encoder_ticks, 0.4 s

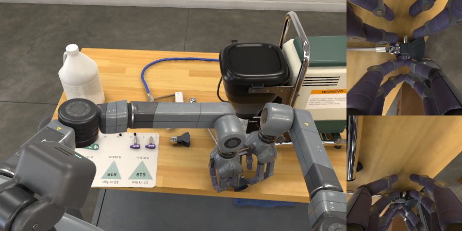R joints 71 41 -79 65 -92 88 -31, 672 -213 27, -16 13 -98, -61 -79 -1, 28, tips 22 -24 176, 22 23 176, -22 24 176, -22 -22 175. L joints 80 6 -95 64 -96 81 -79, 599 -139 22, 0 1 -100, -74 -67 0, 0, tips 20 10 177, 22 -6 176, -22 -8 176, -22 6 176. Torso joints 763. Camera -63 -275 1090, 61 29 -74, 40 -91 -2
2854,2519,1154,2786,1003,3053,1699,28,22,-24,176,22,23,176,-22,24,176,-22,-22,175,2962,2112,967,2774,956,2967,1151,0,20,10,177,22,-6,176,-22,-8,176,-22,6,176,763

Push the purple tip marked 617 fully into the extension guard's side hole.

2850,2518,1149,2803,1002,3053,1706,28,22,-24,176,22,23,176,-22,23,176,-22,-28,178,2968,2153,964,2838,953,2968,1177,0,22,0,172,22,6,170,-22,6,170,-22,-7,170,763
